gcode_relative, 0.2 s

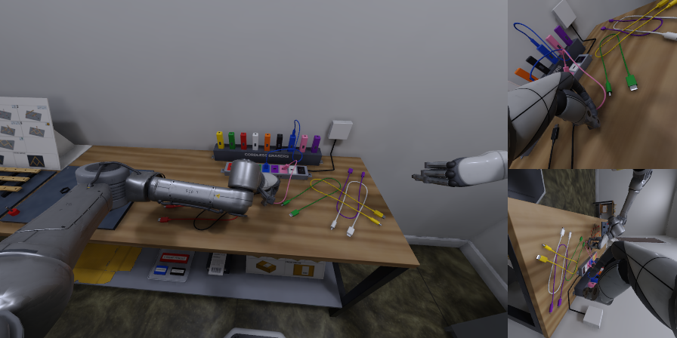R 549 -450 187, 70 26 -67, -34 94 0, 15, tips 15 28 134, 16 72 135, 7 48 80, -11 44 71. L 564 -18 12, 0 0 -100, -83 56 0, 0, tips 19 -45 124, 19 -58 125, 7 -48 70, -11 -46 62. Base. Head 4 42. Camera 138 4 556, 74 6 -67, 7 -100 0

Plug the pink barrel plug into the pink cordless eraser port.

T2 G91 G1 X0.7 Y-0.4 Z21.4
